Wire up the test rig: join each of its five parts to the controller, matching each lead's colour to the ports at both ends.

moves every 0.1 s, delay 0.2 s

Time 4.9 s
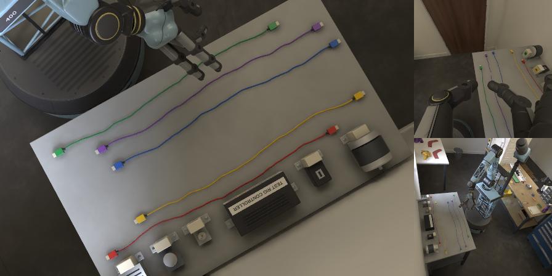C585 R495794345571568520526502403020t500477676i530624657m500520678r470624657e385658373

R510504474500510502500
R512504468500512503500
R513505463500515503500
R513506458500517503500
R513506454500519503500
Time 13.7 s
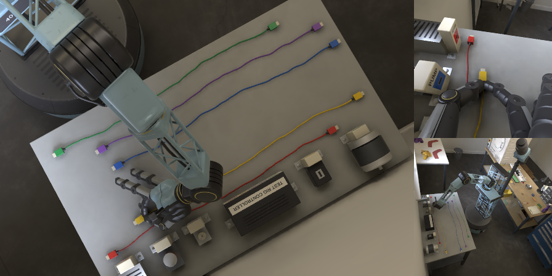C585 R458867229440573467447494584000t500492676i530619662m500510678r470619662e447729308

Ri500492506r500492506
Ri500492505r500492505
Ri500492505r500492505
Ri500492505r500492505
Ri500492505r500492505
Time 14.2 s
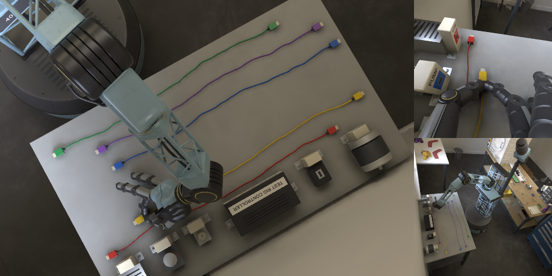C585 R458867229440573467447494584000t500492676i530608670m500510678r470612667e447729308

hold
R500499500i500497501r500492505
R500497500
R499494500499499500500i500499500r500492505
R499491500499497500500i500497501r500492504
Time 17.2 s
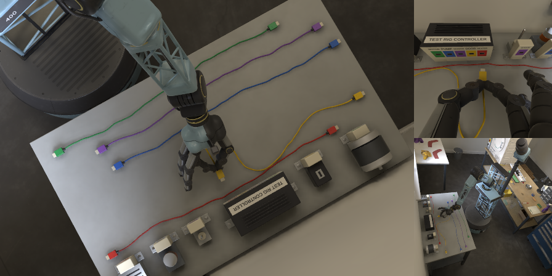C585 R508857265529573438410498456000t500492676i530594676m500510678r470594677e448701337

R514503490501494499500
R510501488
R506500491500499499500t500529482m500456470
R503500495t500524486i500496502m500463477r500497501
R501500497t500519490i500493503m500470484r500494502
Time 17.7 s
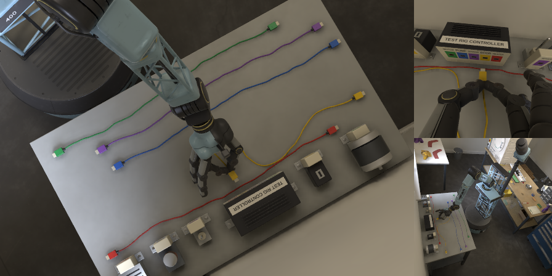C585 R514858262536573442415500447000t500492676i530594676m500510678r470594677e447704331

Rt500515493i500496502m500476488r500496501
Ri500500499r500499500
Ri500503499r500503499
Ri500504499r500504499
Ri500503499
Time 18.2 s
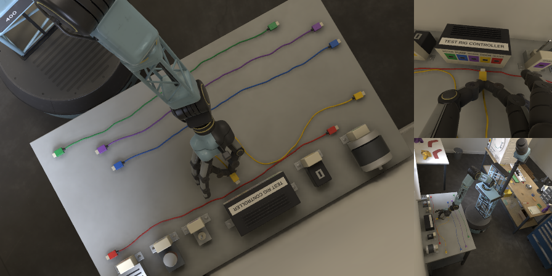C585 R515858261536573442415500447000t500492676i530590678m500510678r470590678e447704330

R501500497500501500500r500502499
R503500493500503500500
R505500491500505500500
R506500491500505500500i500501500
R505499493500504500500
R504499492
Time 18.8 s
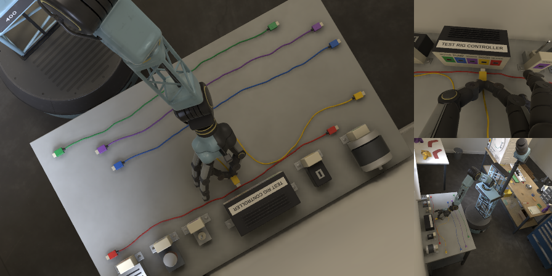C585 R516859258534573440413500451000t500492676i530594677m500510678r470594676e450706333

R503499494
R503499495
R502499496
R502500496
hold
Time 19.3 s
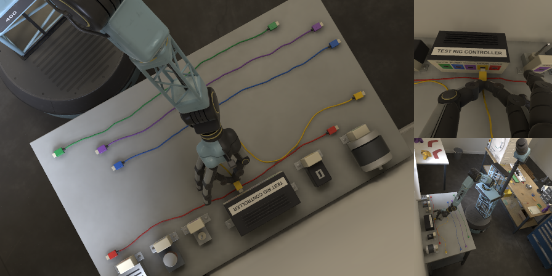C585 R518858255532573439412500453000t500492676i530595677m500510678r470594676e451707333

hold
Rt500518491m500472485
Rt500521488m500467481
Rt500524486m500463477
Rt500527484m500459474
Rt500529482m500455470
R500500499t500531481m500454468
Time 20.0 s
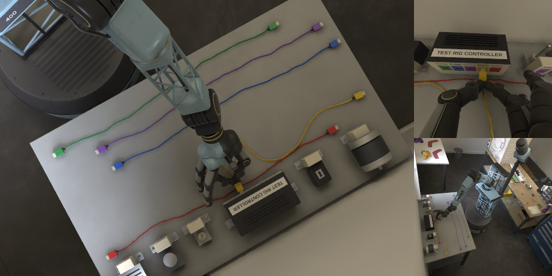C585 R518858255532573439412500453000t500492676i530595677m500510678r470594676e451707333

R501501497497500499500
R501501496494500497500
R502502495491500495500
R503501494490500494500
R503501492490500494500
R505500490491500494500
R507500487493501496500
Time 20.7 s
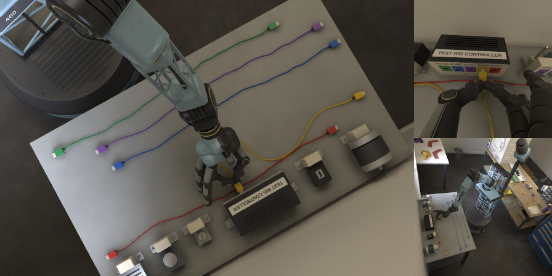C585 R518859255536564432412500453000t500492676i530595677m500510678r470594676e452711329

R509499483
R508499484
R503500490499500499500
R503500493
R501500498
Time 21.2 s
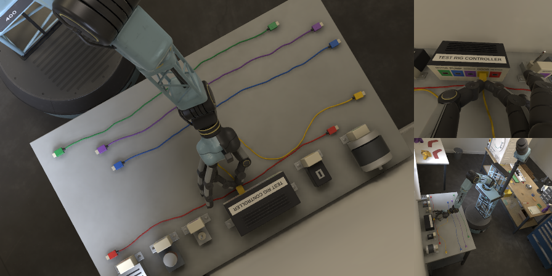C585 R519859253538558428412500453000t500492675i530595677m500511678r470594676e453713328

R499500501
R497499503
R497499503
hold
hold
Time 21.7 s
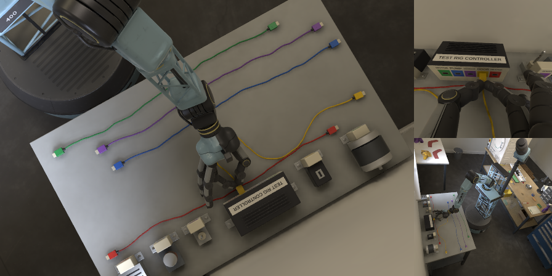C585 R519859253538557427412500453000t500492676i530595677m500510678r470594676e453713328

R500500500t500530481i500500499r500501500
R501500498t500521487i500508496m500465478r500508496
R501499499t500501496i500517491m500489493r500517491
R500499500t500487500i500523487m500508499r500522487
R499498504t500485500i500518488m500512500r500521485
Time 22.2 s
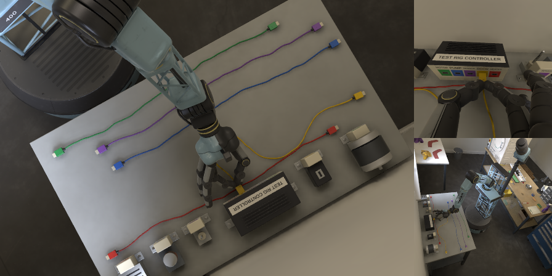C585 R519859253538557427412500453000t500492675i530599674m500510678r470599674e453713328

R496496507t500486502i500513490m500511502r500514489
R494492511t500493501i500509493r500508493e498490509
R493489513t500498500
R498488517501500501500
R504490519503500502500
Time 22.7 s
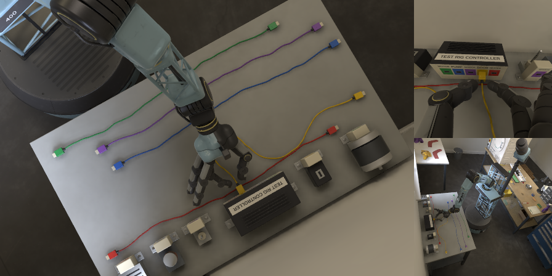C585 R517857256539557427412500453020t500477676i530624658m500520678r470624658e452710331

R517492524504500503500
R527496528505500504500
R539498531506500504500
R544500533506500505500
R547500535506499504500
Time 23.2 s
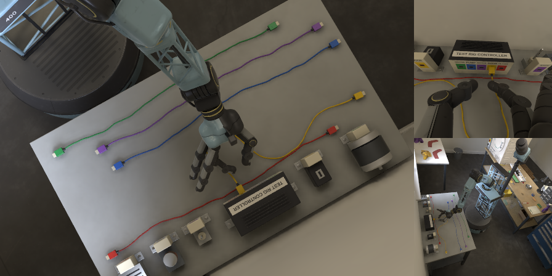C585 R524853268536563431412499453020t500477676i530624658m500520678r470625657e455706342

R549501537504499503500
R548501535502500502500
R548502536501500502500
R548501536
R547501535500500501500
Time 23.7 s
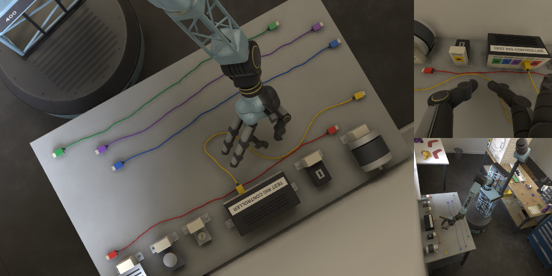C585 R548854285533569436412497452020t500477676i530624658m500520678r470625657e465712356

R547501534e517521515
R547502536500499501500
R547502536
R546503534
R541504530500499500500
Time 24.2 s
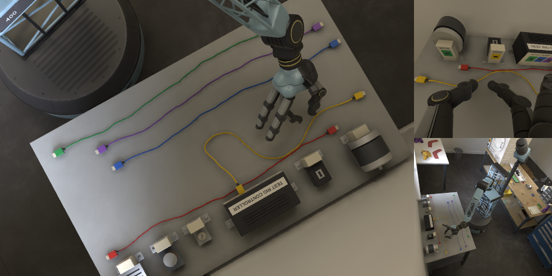C585 R570855301531570436412495452020t500477676i530624658m500520678r470625657e472720361

R536505525500499501500
R527506517
R520508510501500500500
R511508503501500500500
R505507499
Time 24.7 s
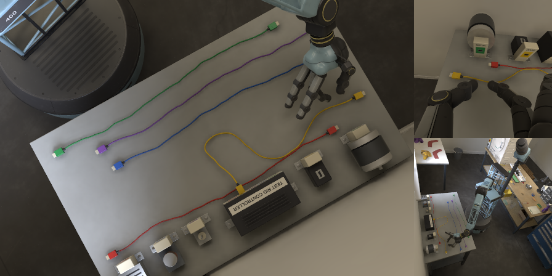C585 R590857315530571436413494452020t500477676i530624658m500520678r470625657e479734364

R501504497
R500502498
hold
hold
R500500500
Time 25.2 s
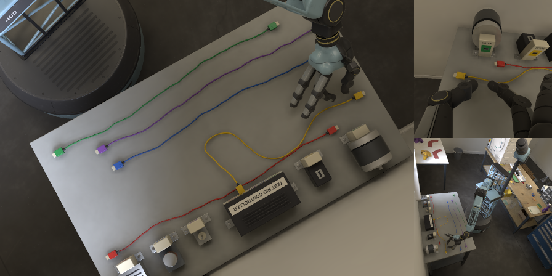C585 R593860315530571437413494452020t500477676i530624658m500520678r470625657e481739364

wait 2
R500501499
R501501497
R503502494
R504503491
R506505487
R507506484
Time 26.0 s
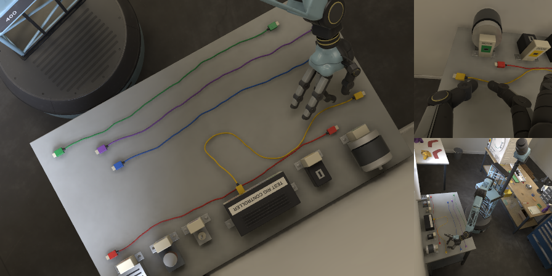C585 R594861314530571437413494452020t500477676i530624658m500520678r470625657e481741362

R508507483
R507509485501499500500
R505510491
R502510495500500500500e503510501
R501509499
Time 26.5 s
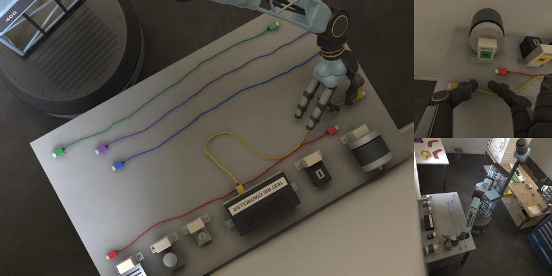C585 R597865306530572437413494451020t500477676i530624658m500520678r470625657e482748358

R501505500
hold
Rt500500501
R499501500
hold
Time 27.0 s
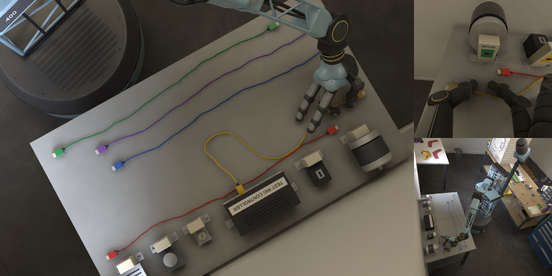C585 R598867306530572437413494452020t500477675i530624658m500520678r470625657e483750359

hold
R498502502
R496502505
R492502511
R489502517
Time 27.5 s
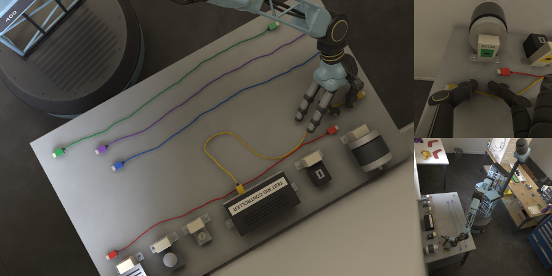C585 R597867306530572437413494452020t500477676i530624658m500520678r470625657e483749359

R486502524
R483502528
R480502530t500499500
R478502531
R476502528e496481519
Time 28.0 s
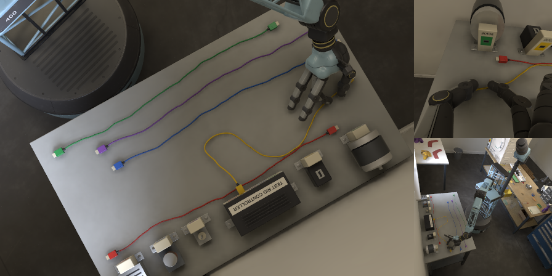C585 R591867316531571437413495452019t500478676i530624658m500520678r470625657e482743364

R473502525e495480519
R469502518e493478515
R465502512t500499500e492478511
R464502505e491479507
R465502501e491481505
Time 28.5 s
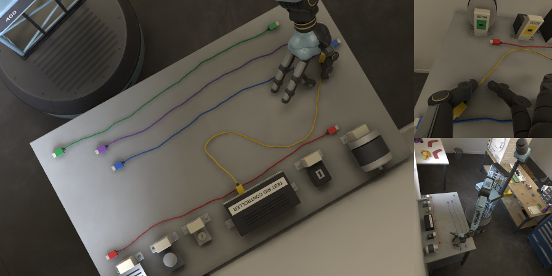C585 R577867328531571437413495451020t500477676i530624658m500520678r470625657e479730374

R469502498t500501500e493485503
R474502497e494488502
R482502497t500502500
R488502498
R494499499t500503500
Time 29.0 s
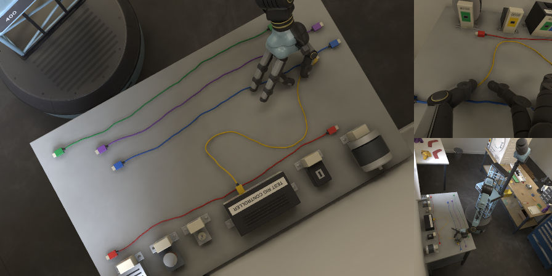C585 R563867328531571437413495451021t500476676i530624658m500520678r470625657e476722376

R497494499
R499485499
R500478497t500500499
R502477491500501500500t500499500
R505480482
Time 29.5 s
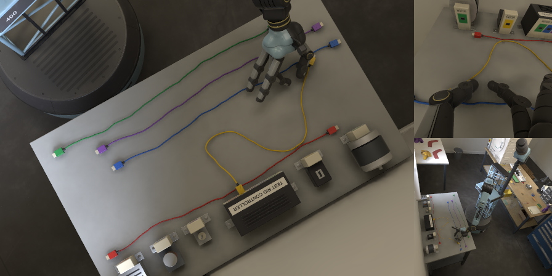C585 R562862328530572437413494451019t500478676i530624658m500520678r470625657e473718376

R508485471499502500500
R511488461499502499500
R514493453499502499500
R514498450500502500500
R513502453500502500500e505517475
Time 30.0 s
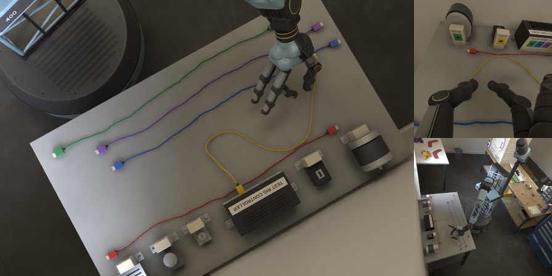C585 R566855312528571435411494454020t500477676i530624658m500520678r470625657e472718367

R512505458501502500500e505517478
R510508469
R507511478501501500500
R505510488
R503507494
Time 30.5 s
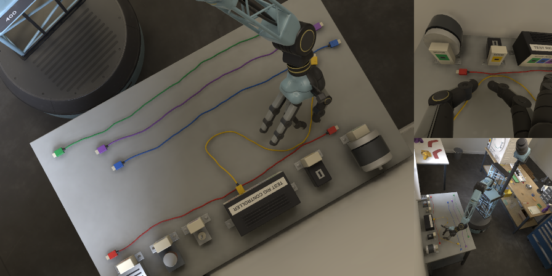C585 R572858293526572436410494457020t500477676i530624658m500520678r470625657e474726356

R501504498
R499503499
hold
R500500500
hold
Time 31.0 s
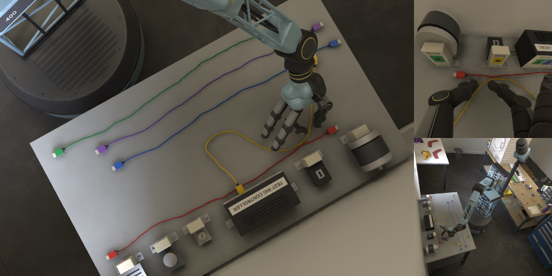C585 R572860291526572436410494457020t500477676i530624658m500520678r470625657e475728355

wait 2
R499501498
R499502495500499500500
R498505490500498500500
R498508488500498500500
R498512490500498500500
R500515495
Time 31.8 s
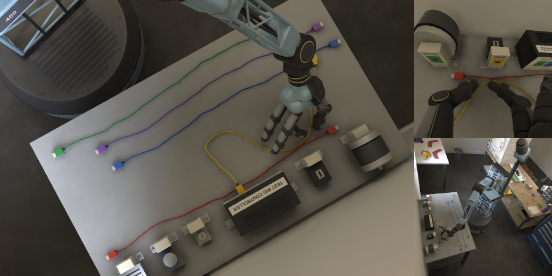C585 R572862288527572436411494455020t500477676i530624658m500520678r470625657e475730353

R500513499
R499509500
R498503502
R495502503500499500500
R491502507500497500500
